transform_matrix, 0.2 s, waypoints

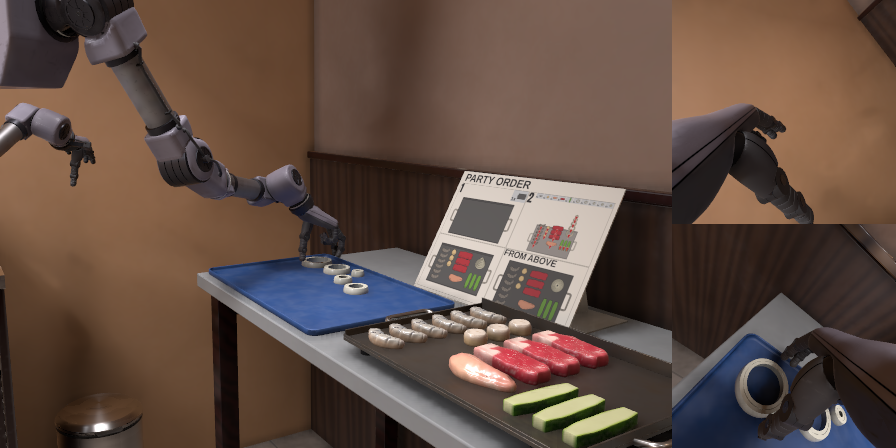R 588 -445 886, 0 0 -100, 77 -64 0, 86, tips 15 -4 125, 25 97 125, 5 97 125, -11 40 66, -27 38 59. L 513 236 1088, 39 28 -88, -86 -23 -45, 96, tips 15 12 123, 26 -105 124, 5 -106 125, -16 -106 122, -40 -102 103. Base. Camera -986 -1034 1261, 93 32 -17, 33 -94 0
right matrix: 0.640 0.768 0.004 0.588 0.769 -0.640 -0.002 -0.445 0.001 0.004 -1.000 0.886; gripper: 0.086; thumb: 0.015 -0.004 0.125; index: 0.025 0.097 0.125; middle: 0.005 0.097 0.125; ring: -0.011 0.040 0.066; little: -0.027 0.038 0.059
left matrix: 0.327 -0.861 0.389 0.513 -0.933 -0.228 0.278 0.236 -0.151 -0.454 -0.878 1.088; gripper: 0.096; thumb: 0.015 0.012 0.123; index: 0.026 -0.105 0.124; middle: 0.005 -0.106 0.125; ring: -0.016 -0.106 0.122; little: -0.040 -0.102 0.103
base: 0.000 0.000 0.000

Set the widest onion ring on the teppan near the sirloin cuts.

right matrix: 0.640 0.769 0.004 0.598 0.769 -0.640 -0.002 -0.432 0.001 0.004 -1.000 0.872; gripper: 0.076; thumb: 0.015 0.000 0.125; index: 0.025 0.091 0.125; middle: 0.005 0.092 0.125; ring: -0.012 0.040 0.066; little: -0.027 0.038 0.060
left matrix: 0.323 -0.864 0.386 0.513 -0.935 -0.226 0.275 0.237 -0.150 -0.449 -0.881 1.088
